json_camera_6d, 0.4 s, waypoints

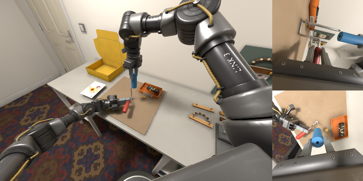R -14 -93 621, 0 72 70, 58 -57 59, 37. L -55 71 694, 98 -15 16, 0 -72 -70, 22. Base. Head -16 44. Camera 1412, 0 -72 -69
{"right": {"position": [-0.014, -0.093, 0.621], "rotation": [-0.817, -0.401, 0.415, 0.577, -0.569, 0.587], "gripper": 0.037}, "left": {"position": [-0.055, 0.071, 0.694], "rotation": [-0.219, -0.679, 0.701, 0.002, -0.718, -0.696], "gripper": 0.022}, "base": [0.000, 0.000, 0.000], "head": [-0.277, 0.768]}

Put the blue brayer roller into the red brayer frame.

{"right": {"position": [-0.033, -0.096, 0.639], "rotation": [-0.817, -0.405, 0.410, 0.577, -0.565, 0.590], "gripper": 0.000}, "left": {"position": [-0.055, 0.071, 0.694], "rotation": [-0.219, -0.678, 0.701, 0.001, -0.719, -0.695], "gripper": 0.000}, "base": [0.000, 0.000, 0.000], "head": [-0.277, 0.768]}
